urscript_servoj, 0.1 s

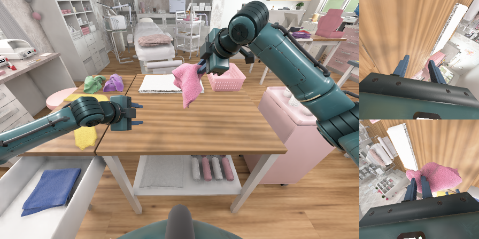R joints 79 26 -52 94 55 -83 -43, 607 -74 1099, 66 32 -68, -71 -1 -70, 13. L joints 60 54 -64 117 44 -54 -33, 552 156 938, 72 -35 -61, 65 1 76, 50. Torso joints 343. Base. Head 0 40. Camera 117 -1 1281, 76 0 -65, 0 -100 0
servoj([1.3860, 0.4620, -0.9071, 1.6479, 0.9665, -1.4496, -0.7437]) # right
rq_move(224) # right
servoj([1.0451, 0.9445, -1.1193, 2.0343, 0.7657, -0.9434, -0.5769]) # left
rq_move(139) # left
set_torso([0.343])
set_base([0.000, 0.000, 0.0000])
set_head([0.0014, 0.6999])

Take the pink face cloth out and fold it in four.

servoj([1.3852, 0.4637, -0.9073, 1.6533, 0.9631, -1.4483, -0.7415]) # right
rq_move(237) # right
servoj([1.0445, 0.9460, -1.1189, 2.0368, 0.7642, -0.9432, -0.5754]) # left
set_base([0.004, -0.001, 0.0004])
